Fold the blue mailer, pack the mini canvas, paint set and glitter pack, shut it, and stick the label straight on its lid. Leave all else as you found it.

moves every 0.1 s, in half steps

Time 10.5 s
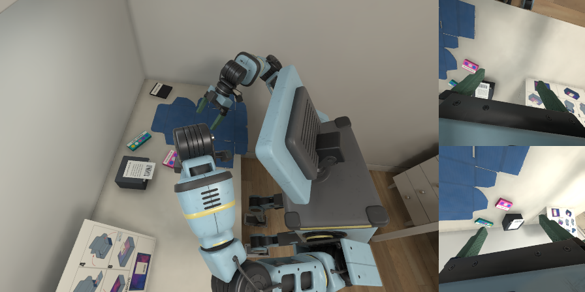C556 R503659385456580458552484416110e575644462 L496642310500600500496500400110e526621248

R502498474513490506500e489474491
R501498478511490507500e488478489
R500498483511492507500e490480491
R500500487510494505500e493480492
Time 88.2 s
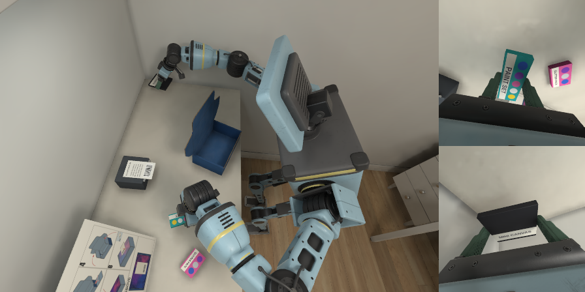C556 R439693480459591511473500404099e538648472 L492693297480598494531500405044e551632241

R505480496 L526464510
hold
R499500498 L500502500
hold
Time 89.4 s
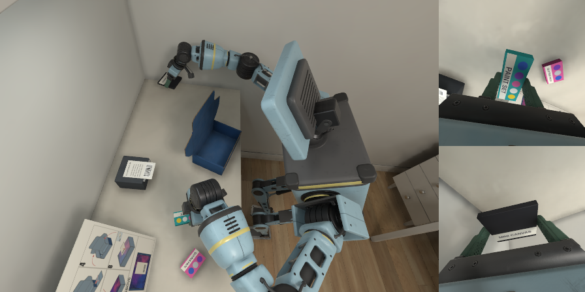C556 R453691481460591514466500406099e552647466 L495688297480598495524500403044e548631234

B486535469
B486536467
B486535468
B486534469
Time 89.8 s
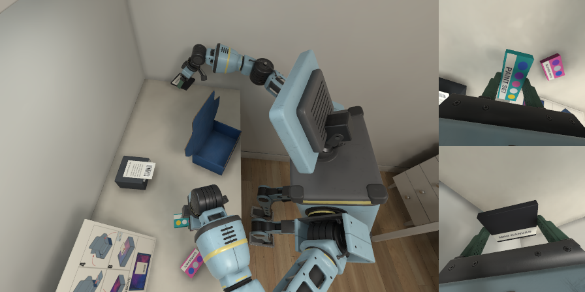C556 R472691481462591518457500410099e568647457 L496688294480598497515500401044e542631226

B487532471
B488529473
B490525477
B492520482
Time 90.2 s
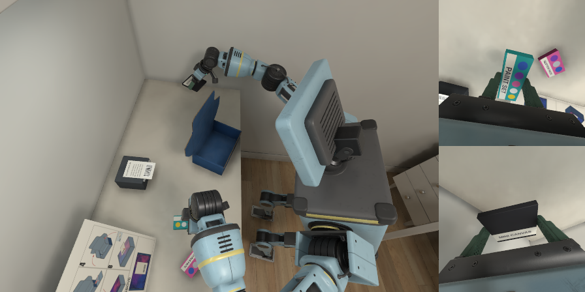C556 R487691480463591521450500413099e581647449 L496688291479598499507500400044e536631221

B494514487
B497508493
hold
hold
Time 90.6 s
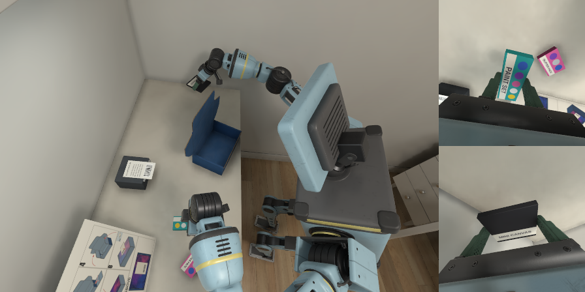C556 R491691480464591522448500415099e585647446 L495688291479598499504500400044e534631219

hold
hold
hold
hold
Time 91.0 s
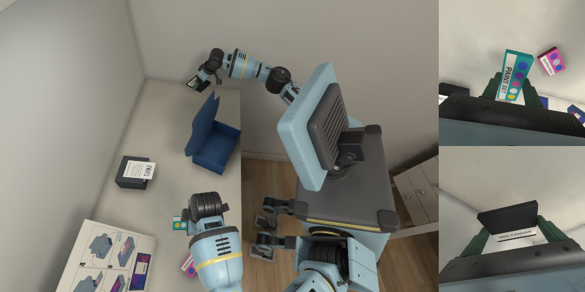C556 R491691480464591522448500415099e584647446 L495688291479598499504500400044e534631219

hold
R524494489 L501500509500504500500
R549488477500498500500 L501498519500510500500
R574482470 L502496525500514500500
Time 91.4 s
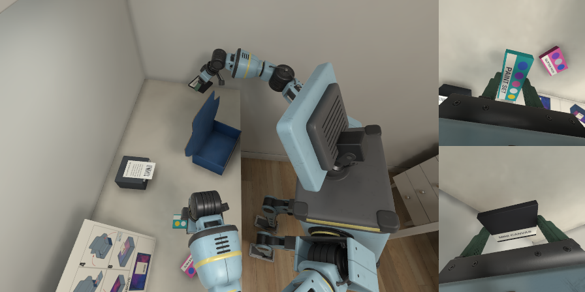C556 R496690477464590522448501414099e591646451 L495688293479598500501500400044e533631220

R587480461499498498500 L503498529500514500500
R596478453499496498500e601492544 L500498533500516500500
R604476448e601494536 L500496540500520500500
R607478441499496498500e598496529 L502496547500524500500
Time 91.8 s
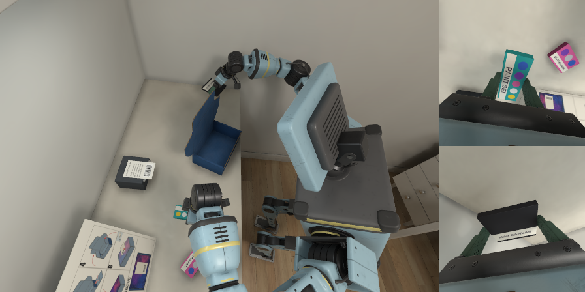C556 R516685468463590522450501413099e612644460 L495688300480598502488500401044e531630225

R602482433499496498500 L502498549500526500500
R593488419499496498500 L499498546501524502500
R581494408499496498500 L500498543501522502500
R561498397499496498500 L500496536500518500500
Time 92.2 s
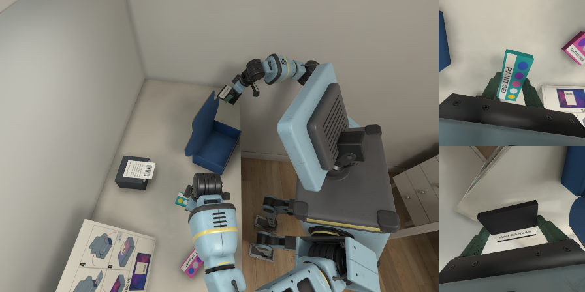C556 R536683451462590521453501412099e628646464 L496687310480598506470500404044e528630232

R541502389499496498500 L501498531500516500500
R509506384499496498500e458478492 L499498524500512500500
R483508380499496498500e430466484 L501500519500510500500
R463508383500496500500e407462473 L501500512
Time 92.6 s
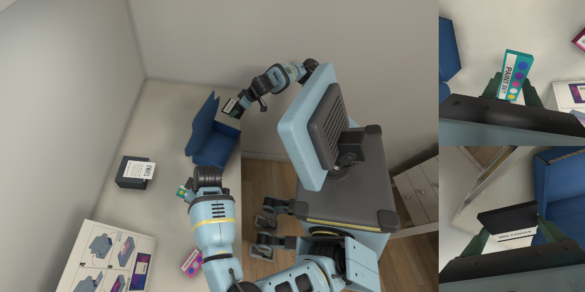C556 R539683426462591519455501411099e620642462 L496687316481598508461500408044e526630236

R454510387500496500500e396470463
R449512387498496501500e392476454
R450510389498496501500e397478446
R453510392498496501500e403476437
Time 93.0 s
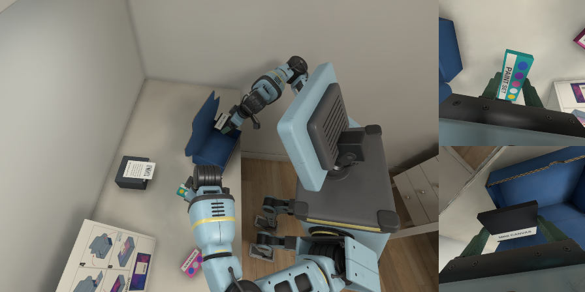C556 R528686402462591518457500409099e598636452 L496687316481598508461500408044e526630237

R454508398500496500500 L500500500
R461506416500496500500
R472506437
R485504467498498501500
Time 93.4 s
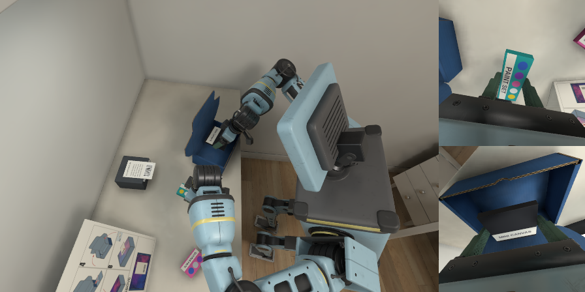C556 R520688384462591518459501409099e582634439 L496687316481598508461500408044e526630237

R495500489
hold
hold
hold
hold
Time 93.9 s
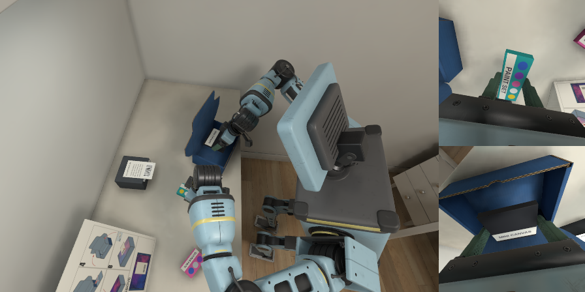C556 R520688383461591517460500408099e581634439 L496687316481598508461500408044e526630237

hold
R499500503
hold
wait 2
R497528502
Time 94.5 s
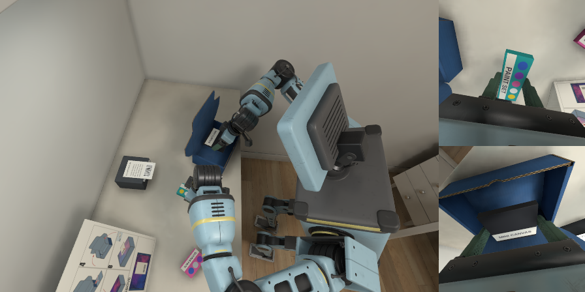C556 R519688383461591517460500408099e581634439 L496687316481598508461500408044e526630237

R493558504e491524501
R495574503e488532501
R498570501e490530499
R502564499 Le502498499
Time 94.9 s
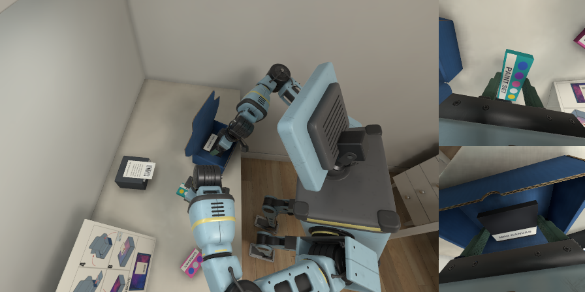C556 R518702384462591517460500408099e579640439 L496687316481598508461500408044e526630237

R502550499
R500536500
R500526500
R500512500
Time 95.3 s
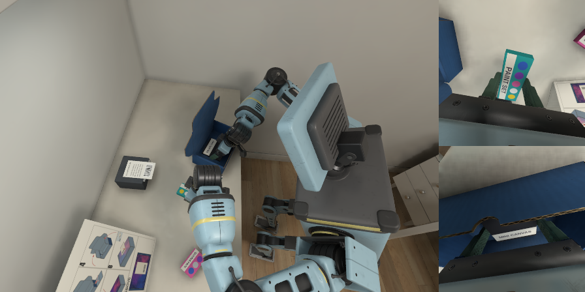C556 R518710383461591517460500408099e578644439 L496687316481598508461500408044e526630237

R500506500500500500510
hold
hold
hold
R500498500
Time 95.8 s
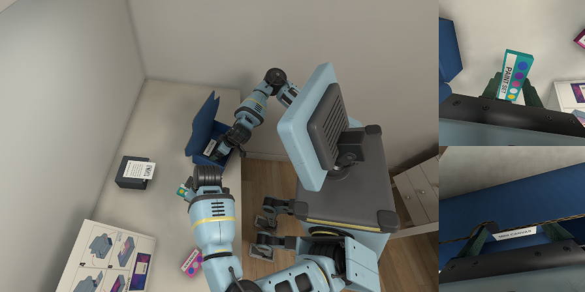C556 R518711384461591517460500408109e577645439 L496687316481598508461500408044e526630237

R500486500
R500468500 L501500504
R500442500 L510498529
R500422500 L520498559
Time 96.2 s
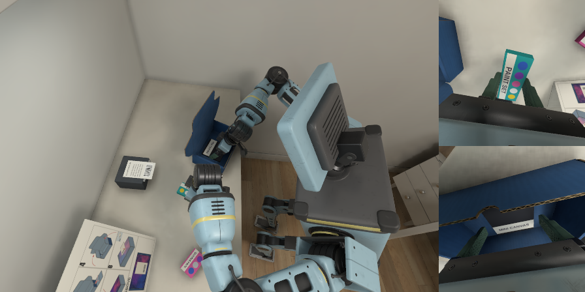C556 R518704383461591517460500408109e578642439 L497687318481598508461500408044e526630239

R500414500 L532500592500502500500e488486580
R504418507500496500500 L539502613e491484602
R525430534497476507500 L542502625e496488618
R548444564492454513460 L544504627e503496620
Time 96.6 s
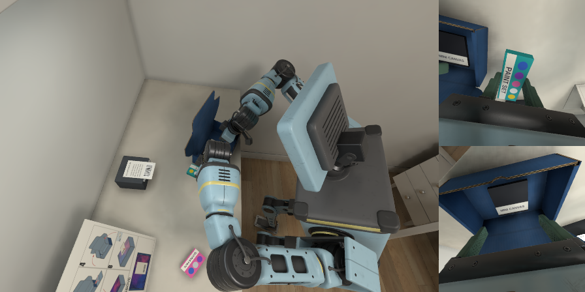C556 R520687386458590513467499406109e585635443 L504687341481598508460500408044e524627260

R560450580489442517460 L545504626e510502620
R559448581489438517460 L543504623e519506615
R550444575491440516460 L538506612e525510610
R539440573491442516500 L535506607
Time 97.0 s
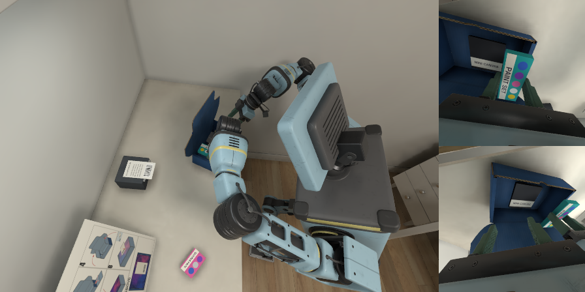C556 R533675403448584486511490401058e617643461 L514689367481598508460500408044e527628286

R526438569491442516500 L529504591
R513436566491442516500 L524502568
R494434559492440517500e511524505 L514502546
R467438548491438518500 L507500522e507512522
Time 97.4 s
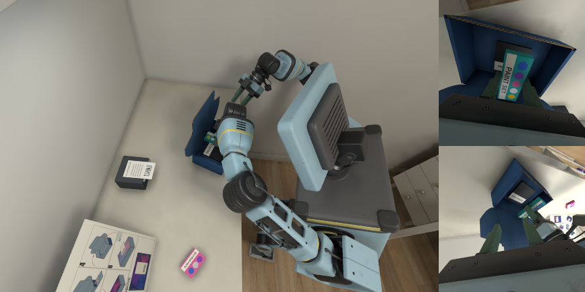C556 R536661418450576458553488416046e630649464 L519689383481598508460500408044e533631301

R443450538489438517500 L501500504
R426458525491444516500
R422466516493450514500
R430474510494458513500 L500500500
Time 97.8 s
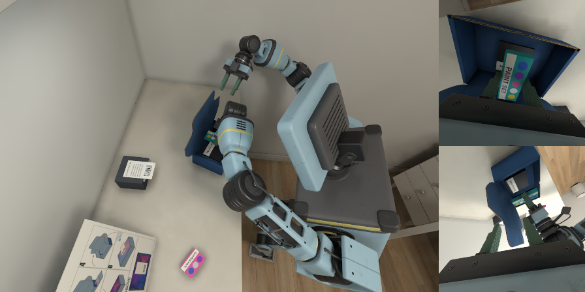C556 R522651424465567435584491446046e610648460 L519689384481598508460500408044e533632302

R442480507497468509500
R464488504499482506500
R486496500
R498500501501500502500
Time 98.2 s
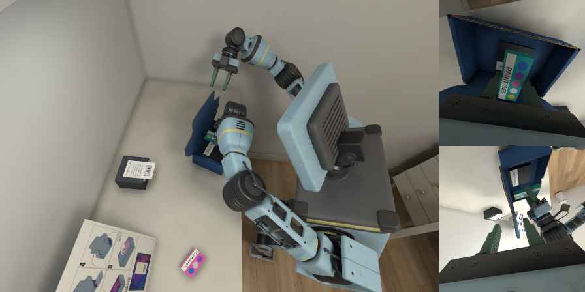C556 R514648425473564428591494460046e597646454 L519689384481598508460500408044e533632302

hold
hold
hold
hold
R499502498 L498498501
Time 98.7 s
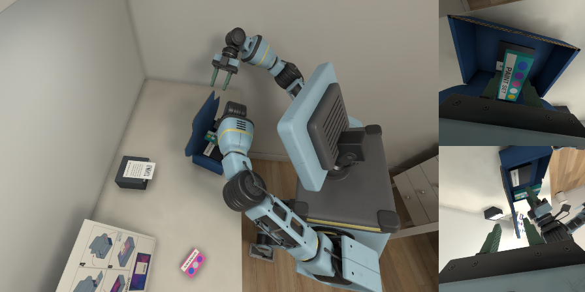C556 R514648425472564428591495460046e598646454 L519689384481598508460500408044e533632302

hold
hold
hold
hold
Le492522498
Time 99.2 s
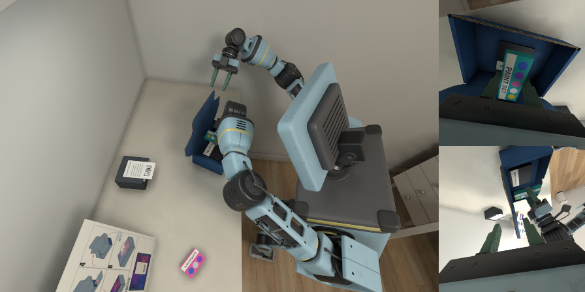C556 R514648425472564429591495460046e598646454 L519689384481598508460500408044e533632302

Le487536499
Re503492501 Le488540503
R500498500 Le490538499
L503512505
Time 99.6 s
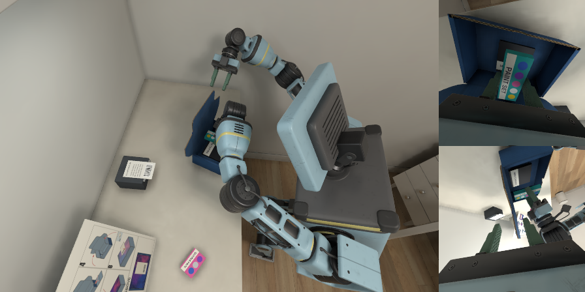C556 R514648425472564429591495460046e598645454 L519689384481598508460500408044e531640302

L507530514
L509546525e507534524
L510562527e508546526
L510566522e506548520
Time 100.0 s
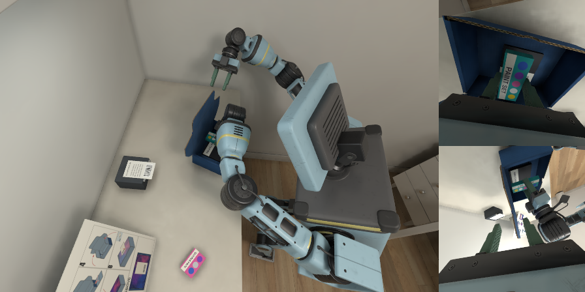C556 R514648425472564429591495460046e598645454 L521699388481598508460500408044e532648307

L506556513e503536512
L503544508
L501528502
L500518500
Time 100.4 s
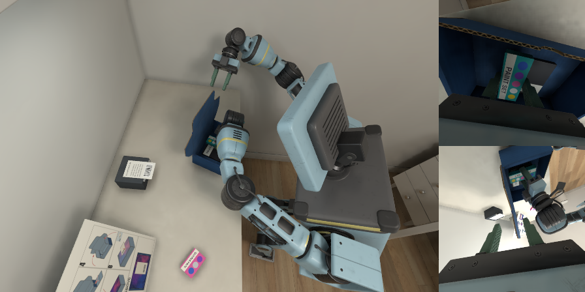C556 R514648425472564429591495460046e598645454 L522708390481598508460500408044e533654308

L500508500500500500510
L500504500
hold
L500490500
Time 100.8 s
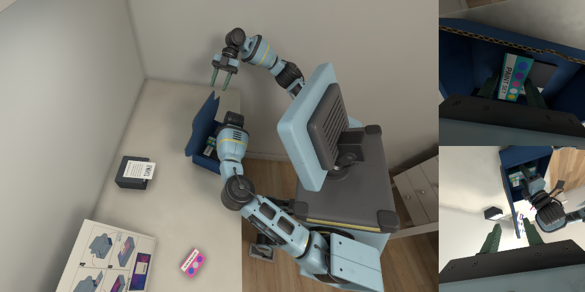C556 R514648425472564429591495460046e598645454 L522710390481598508460500408054e533654308

L500474500
L497452492e496482491
L492430481e492470484
L486424468e486466471
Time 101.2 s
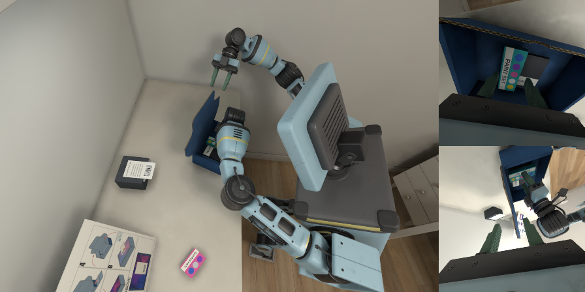C556 R514648425472564429591495460046e598645454 L521700388481598508460500408054e532650306

L485432462500500500529
L480454441500490500500
L476476413501476497500
L470490390501468497500
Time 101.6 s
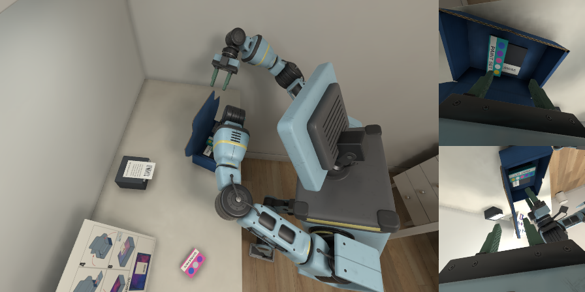C556 R514648425472564428591495460046e598645454 L517689376481598507467501405082e526645295

L468494380499464496500
L469494377499462496500
L470494378499462496500
L471494380499462496500
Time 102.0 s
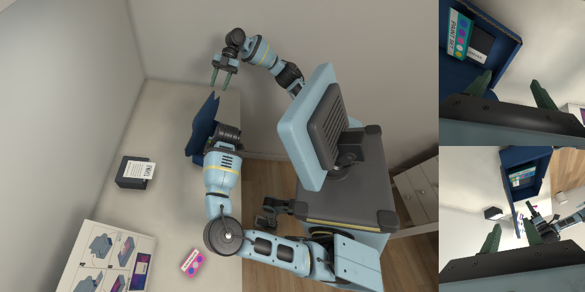C556 R514648425472564428591495460046e598645454 L510688350482598503494502400083e519645272

L474496378499462496500
L478498376499462496500
L482498375501462497500
L486498375501462497500e518502390
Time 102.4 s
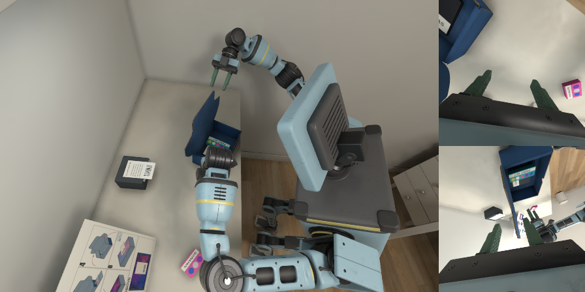C556 R514648425472564428591495460046e598645454 L505687323484599499522503402083e519647248

L488500373499462496500e525504392
L489500375499464496500e534506391
L492502376499464496500e539508400
L492504376499464496500e546510402
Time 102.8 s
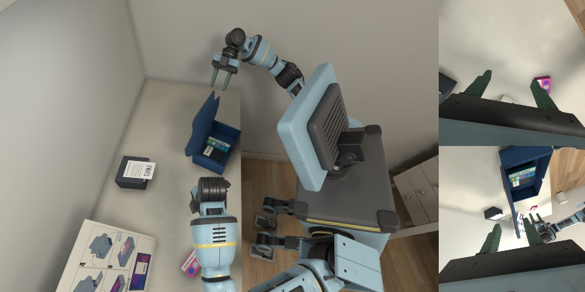C556 R514648425472564428591495460046e598646454 L503687297487599495548502412083e526648225

L491508374499466496500
L493518380501464497500
L492532387501462497500
L493540406501466497500
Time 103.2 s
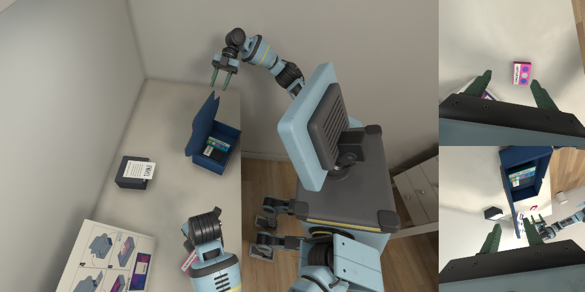C556 R514648425472564429591495460046e598645454 L501691271491599493569501428083e538652206

L496542428499472498500
L498532458499482498500
hold
hold
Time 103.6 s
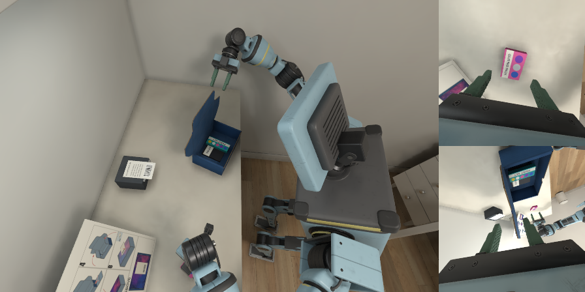C556 R514648425472564429591495460046e598645454 L500697260493599492579500439083e544655200

hold
L500500500
hold
L500506500
L502524506
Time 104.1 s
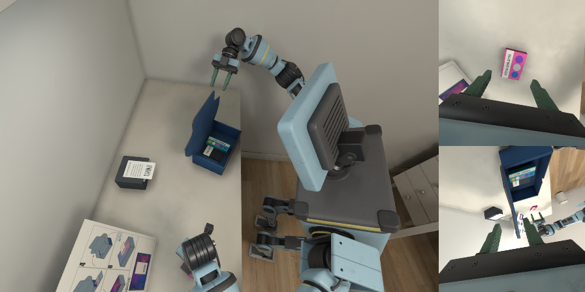C556 R514648425472564429591495460046e598645454 L500698260493599492579500439083e544655200

L504544509
L503556508
L499556503e500510500
L500548500
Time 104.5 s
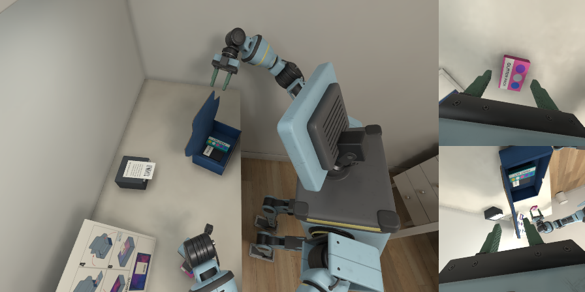C556 R514648425472564429591495460046e598645454 L501707262494599492579500439083e543658200

L500532500
L500520500
L500508500500500500463
L500504500
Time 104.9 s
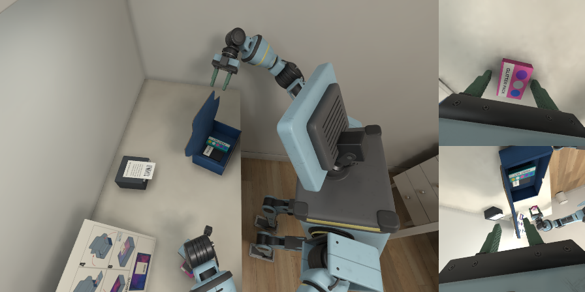C556 R514648425472564429591495460046e598645454 L501713262493599492579500439078e544659200

hold
hold
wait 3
L500500500500500500490
L500494500
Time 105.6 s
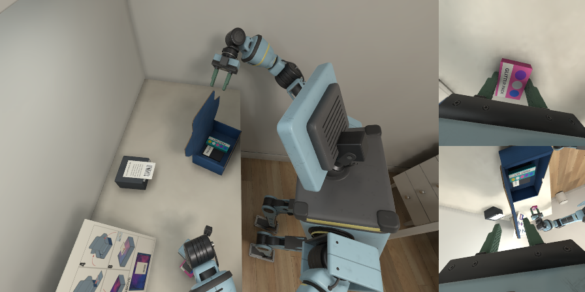C556 R514648425472564429591495460046e598645454 L501714262493599492579500439053e544659200

L500470500
L502442506500502500500
L501416523500510500500
L503406544500520500500
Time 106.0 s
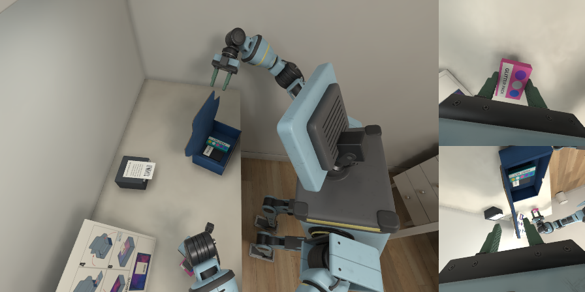C556 R514648425472564429591495460046e598645454 L501703264493599492577500436053e542656201

L504412572500532500500e457462548
L507432594499542498500e449464568
L506460611499542498500e443472581
L506482618500538500500
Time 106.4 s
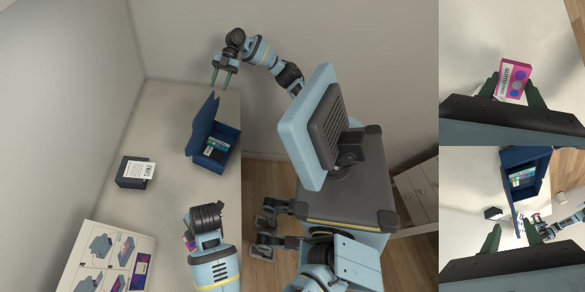C556 R514648425472564429591495460046e598645454 L502688283492599494557499418053e532649215

L507492623501538502500
L507498623501538502500
L506500625500538500500
L508500624500540500500e468492608
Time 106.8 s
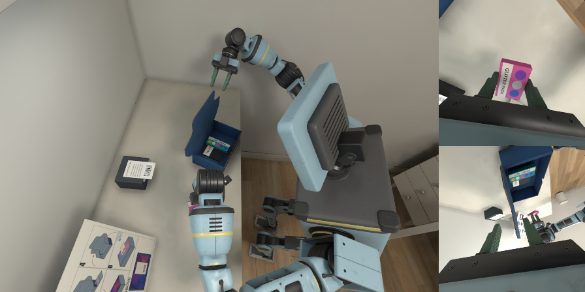C556 R514648425472564429591495460046e598645454 L504687309490599496531499405053e522648237

L510502620500540500500e478492604
L511502622503538501500e484494606
L516504622503538501500e493496608
L520504621501540502500e501494607
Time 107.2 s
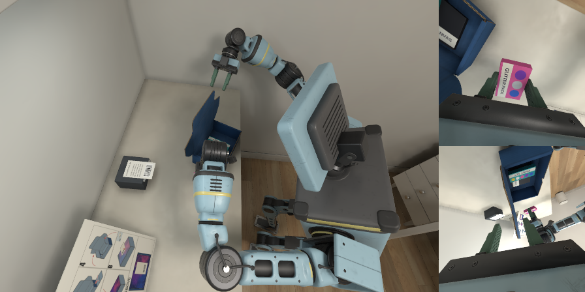C556 R514648425472564429591495460046e598645454 L506687336490600499503500400053e518646260

L524504619501538502500
L525506618501538502500
L526508615500538500500
L521506604500534500500
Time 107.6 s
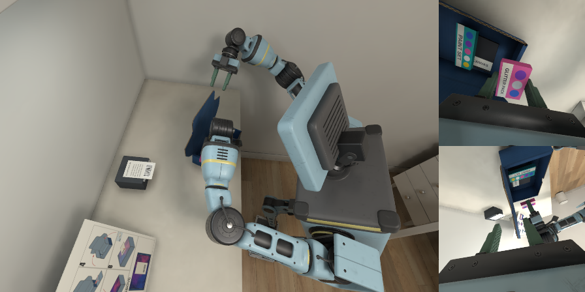C556 R514648425472564429591495460046e598645454 L512689361490600502474499403053e522646284

L516504583503526501500
L512504557503518501500
L506502527
L500500507500502500500
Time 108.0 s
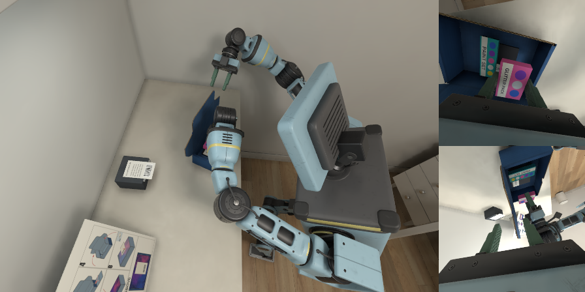C556 R514648425472564429591495460046e598645454 L515689374491599504460500408053e526646296

L500500500
hold
hold
L499502498
